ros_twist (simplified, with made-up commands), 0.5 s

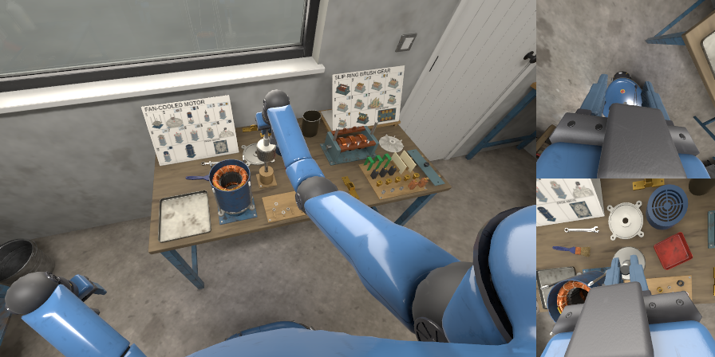R 801 -165 332, 48 4 -87, 7 -100 0, 17. L 336 442 224, 12 12 -99, 67 -75 -1, 58. Base. Head -13 53. Camera 108 -17 952, 59 -13 -80, -22 -98 0

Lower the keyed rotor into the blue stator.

right_twist: {linear: {x: -0.054, y: 0.061, z: 0.141}, angular: {x: 0.01, y: -0.06, z: 0.13}}
right_gripper: {position: 0.000}
left_twist: {linear: {x: 0.000, y: 0.000, z: 0.000}, angular: {x: 0.00, y: 0.00, z: 0.00}}
left_gripper: {position: 0.058}
cmd_vel: {linear: {x: 0.000, y: 0.000}, angular: {z: 0.000}}
head: {pan: 0.00, tilt: 0.00}
